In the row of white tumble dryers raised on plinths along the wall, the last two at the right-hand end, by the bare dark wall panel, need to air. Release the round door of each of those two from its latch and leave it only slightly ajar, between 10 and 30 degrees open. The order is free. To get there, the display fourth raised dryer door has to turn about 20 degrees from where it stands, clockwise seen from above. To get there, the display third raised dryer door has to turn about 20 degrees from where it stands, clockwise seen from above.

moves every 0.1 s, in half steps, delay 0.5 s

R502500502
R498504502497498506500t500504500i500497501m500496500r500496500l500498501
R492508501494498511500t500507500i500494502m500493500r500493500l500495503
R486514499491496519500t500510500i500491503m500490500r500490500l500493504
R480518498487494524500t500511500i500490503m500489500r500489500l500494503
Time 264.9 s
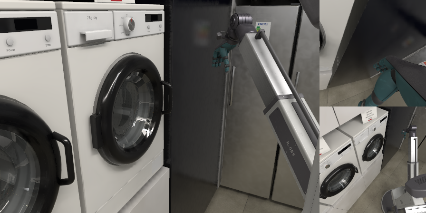C519 R569562555500600501472499596093t515490622i521603619m504605623r487605619l472601598e585528510

R474524497487492528500t500511500i500489502m500489500r500489500l501493503
R468526498486492532500t500511500i500489501m500489500r500489500l501492503
R462528497484492534500t500510500i500489501m500488500r500489500l501491503
R458532498484490534500t500508500m500489500r500489500l500491503
R454534498484490534500t500506500i500494500m500495500r500496500l500491502
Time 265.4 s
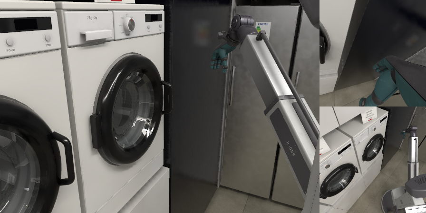C519 R566564554490599495469501595083t515498622i521596621m504597623r488597620l472596601e587529512

R451536499482492533500t500505500i500497500m500496500r500496500l500498501
R449536501481492535500t500504500l500498501
R445536500483492536500t500499500i500498500l500499500
R445536502484492534500t500501500
R445536502484492534500t500502499m500498500
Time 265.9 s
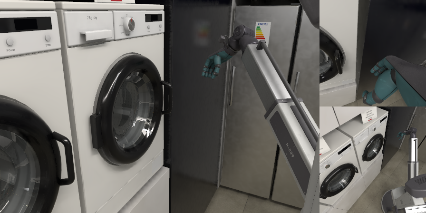C519 R556570552465592481461504592054t515512622i521582623m504581623r488582620l472585605e591539518

R445536502484492534500t501516496i500492499m500495499
R446534504484492534500t500500499i500499500m500499500
R450530505484492532500t500498501i500501500m500502500
R457528504486492530500
R463524503489494526500m500502500
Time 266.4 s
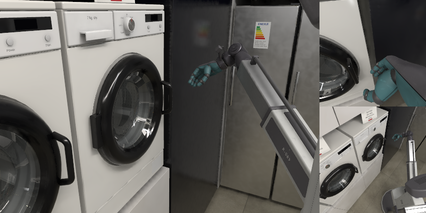C519 R539580551439570462451505587046t515516622i521578623m504577623r488578620l472580607e590556525

R471518505490496523500t500499500
R481510503491498515500
hold
hold
R502500502
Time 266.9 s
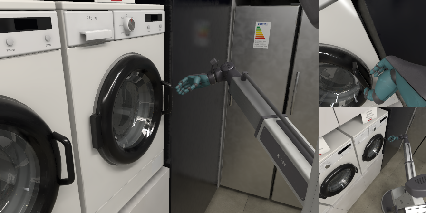C519 R524588551426543448443501582043t515519622i521577623m504577623r488578620l472580607e584576532

hold
hold
R502500502
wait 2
R500502500r500499500l500494501
R491508496t500504500i500496500m500496500r500495500l500489501
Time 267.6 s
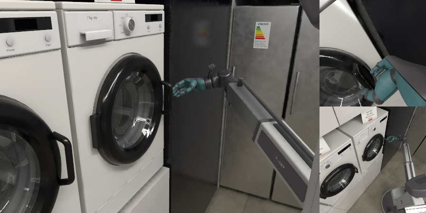C519 R521589552423534445442500581044t515518622i521577623m504577623r488578620l472580607e582583534

R480516488t500507500i500493500m500493500r500494500
R473518483t500510500i500495500m500490500r500494500
R469516478t500504500i500495500m500495500r500494500
R471514479t500504500i500495500m500496500r500495500
R477510482t500503499i500497500m500499500
R484508485t501516495i500491498m500495499
R488506488t500501500i500499500m500499500
R496504491t501507498i500494499m500497499
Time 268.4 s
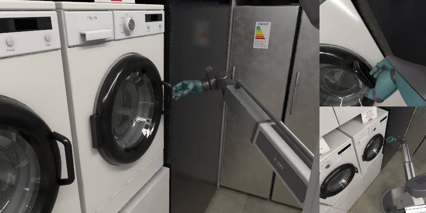C519 R517592549423534445442500581032t515524622i521571623m504571623r488572620l472569608e578586532

R506502491500502500500t499493503i500503501m500501501
R514500488500504500500
R521498484
R531498477500502500500i499499500r500497499
R540498469500502500500t500499500i499494499m500498499r500493498
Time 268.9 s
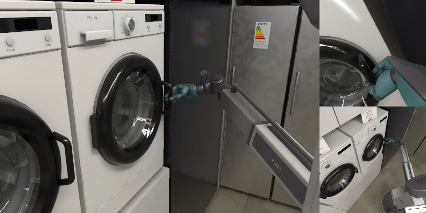C519 R511595544423534445442500581016t516534620i521564622m504566622r488567620l472569608e573588527

R552498461500504500500i499488499m500494498r500489498
R555496455500508500500i500490499m500495498r500491498
R549498452500510500500i500498500r500499500
R552500450500510500500i500501500m500501500r500502500
R552500450500508500500
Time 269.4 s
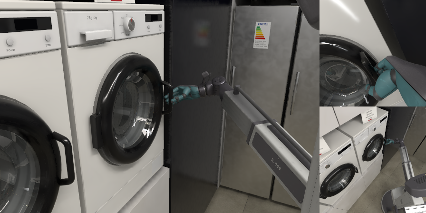C519 R513595541422534447444500583030t515529622i522576624m504572625r487575621l472569608e576589522

R548498450500508500500r500501500
R540498457
R533500465498504500500
R523500476
R515500484500500500500
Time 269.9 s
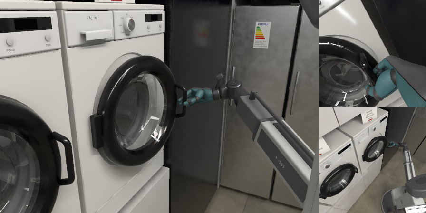C519 R525595530419534452449500586022t515528622i521565623m504565622r487566619l472569608e588589506

R509500496
hold
hold
R500500502
R502500502t500499500i500502500m500502500r500501500l500502500
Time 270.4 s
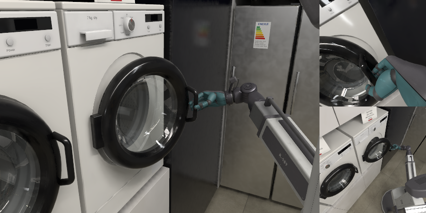C519 R536595518416534458455500589023t515528622i521566623m504566623r487568619l472569608e596590492

R505498505t500495500i500505500m500506500r500505500l500505500
R512496510t500492500i500509500m500509500r500508500l500509500
R524490514t500491500i500509500m500509500r500509500l500508499
R533486518l500506499
R541484522
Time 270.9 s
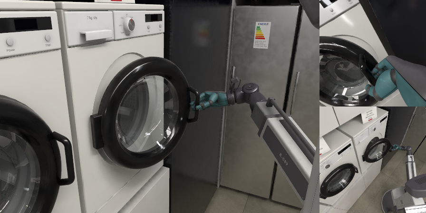C519 R537595517416534457455500589023t515528622i521566623m504567623r487568619l472569608e597590491

R543484518
R546482502500498498500
R546482484501498496500
R539484464503498496500
R528486448503496494500
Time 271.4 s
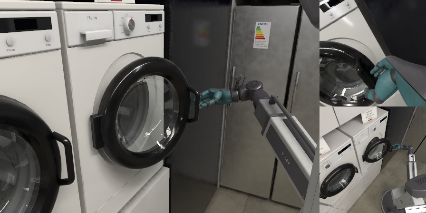C519 R543592520416534458455500589043t514519622i521576623m504577623r487577619l472579607e601588493

R511486437503494492500
R492484431502492490500
R470486428502492490500
R453486424502490488500
R439486424502490488500
